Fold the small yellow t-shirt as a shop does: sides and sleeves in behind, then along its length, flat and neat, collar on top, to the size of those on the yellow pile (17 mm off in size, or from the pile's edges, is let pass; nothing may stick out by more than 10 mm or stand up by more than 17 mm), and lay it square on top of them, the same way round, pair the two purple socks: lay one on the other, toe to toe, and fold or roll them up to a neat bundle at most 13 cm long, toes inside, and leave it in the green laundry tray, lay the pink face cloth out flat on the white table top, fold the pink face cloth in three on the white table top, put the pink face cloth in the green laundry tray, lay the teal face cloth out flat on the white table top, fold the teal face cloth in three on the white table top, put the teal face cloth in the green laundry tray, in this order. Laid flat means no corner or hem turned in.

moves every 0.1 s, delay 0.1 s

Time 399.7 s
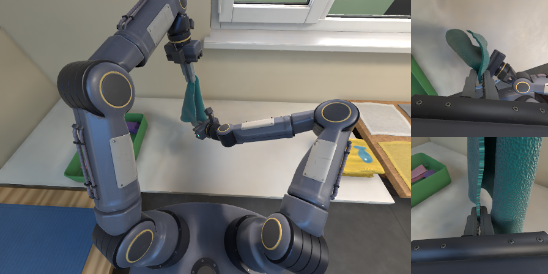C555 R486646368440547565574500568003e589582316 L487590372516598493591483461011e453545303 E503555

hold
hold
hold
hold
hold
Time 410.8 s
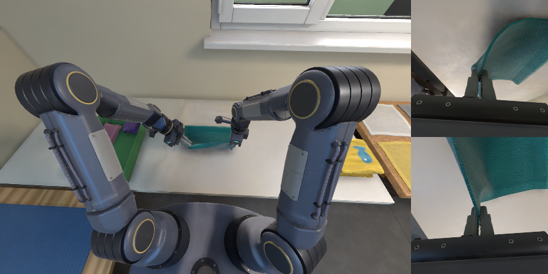C555 R534661344499600501523500597003e550543294 L482659344559581494510500600005e433548304 E503555

R499515482501501500500 L499515480
R499516481502501500500 L498516480
R499515481 L498515480
R500516481502501500500 L498515479500500499500
R500515481 L499515480
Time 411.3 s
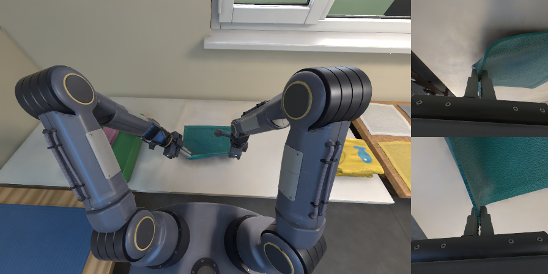C555 R533669334499600503525497597003e547543295 L481668334560580494510500600005e429551306 E503555

R500515481501501500500 L499516480
R500513483501501501500 L499514482
R500512485501501501500 L498512484500499499500
R500509488 L499509487
R500506492501500500500 L499506491
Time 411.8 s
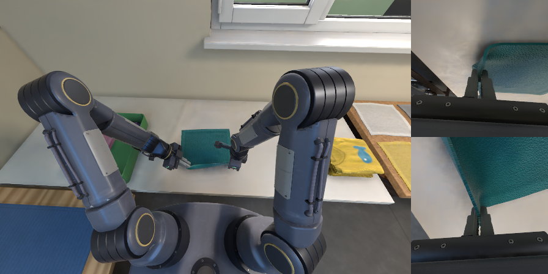C555 R533677326498600505527496596003e544545297 L481676325561579494510500600005e423556309 E503555

R500503495 L500502495
hold
hold
hold
R501499498500500500513 L500500498500500501511
R501499496500500500525 L500500496500500501524
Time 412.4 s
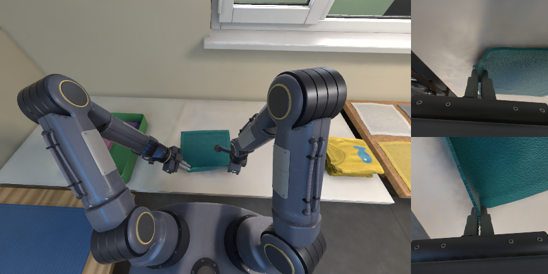C555 R532679323498600506527495596003e542546297 L480677323561579495509500600005e421558309 E503555

R501499494 L500499494
R501499493501500500527 L500499492500500500536
R501499492 L501499491
R500499491500500500510 L501499491500500500524
R500499491 L501498491
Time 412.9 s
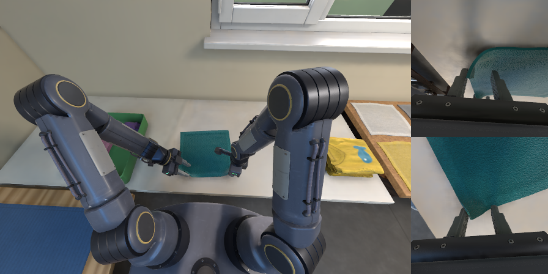C555 R533679320498600506527494596046e542545296 L480677320561579494509500600047e420558308 E503555

R500498490 L501498490
R501497489 L501497489
R501496489 L501496488
R501494488 L501494489
R501492489500500500503 L501492489500500500503
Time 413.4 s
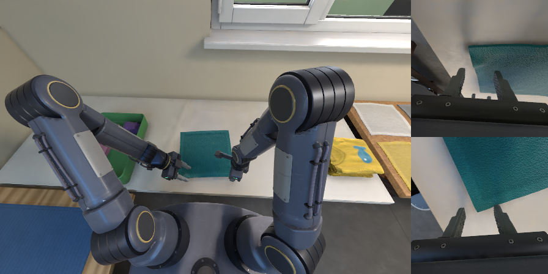C555 R533677315498600506527495596050e541543294 L481676314561579494509500600050e418557306 E503555

R501489489 L501489490
R501488492 L500488491
R502491495500499500500 L498491495500500502500
R503494499500498500500 L496494499500499504500
R505495502499496500500 L493494502500498507500
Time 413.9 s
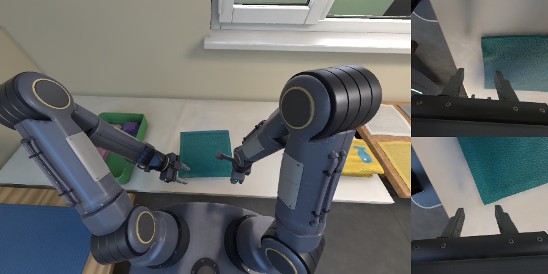C555 R534673312498600506526495597053e543539288 L480671311560580495509500600053e419552301 E503555

R507493504499495500500 L489493503500498509500
R509492504499494501500e515497495 L486492503500497512500
R509491504499493501497 L484491503500497513500
R510491504499492501500 L483491503500497514497
R510490505499492500500 L483491504501497514500
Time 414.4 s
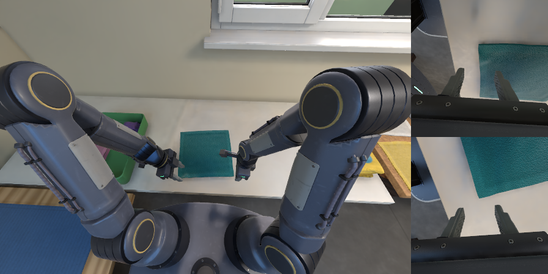C555 R537669314497600504516497599053e550537286 L473667313544590497504501600053e430542294 E503555

R510490505499493500500 L483491504501496515500
R510491504498493501500 L483490504500496514500
R510491504499493501500 L485491504500496513500
R508492504499494500500 L488492503501497511500
R505494502499496500500 L490494502501498509500
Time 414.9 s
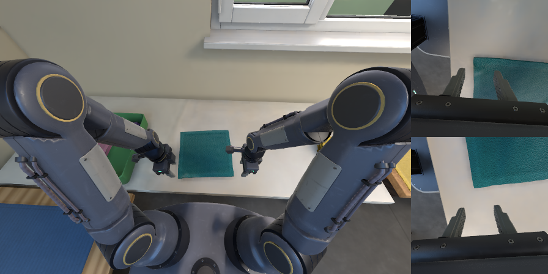C555 R542664317495600501502499600050e558536283 L465663315521598500497501600050e444535284 E503555

R504496501500497500500 L493496501500499506500
L496498501
R501499500500500500500 L499499500500500501500
hold
hold
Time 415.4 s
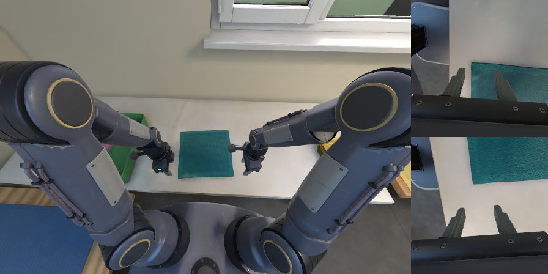C555 R544663318495600500499500600050e561536281 L462661316514599501496500600050e449533281 E503555

hold
hold
L500500498
L501500498
L501500499
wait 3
